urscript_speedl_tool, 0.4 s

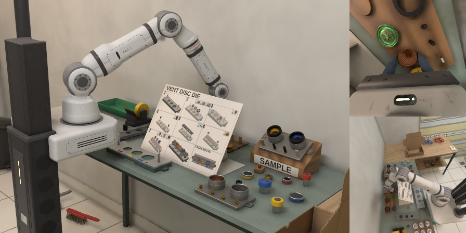R 192 712 1906, -1 100 0, 95 1 31, 57. Base. Camera 740, 0 30 95, 100 -2 0

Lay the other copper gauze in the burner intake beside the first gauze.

speedl(in_tool([0.000, 0.000, -0.013, 0.00, 0.00, 0.00]), a=5)
rq_move(149)
set_base([0.000, 0.000, 0.000])
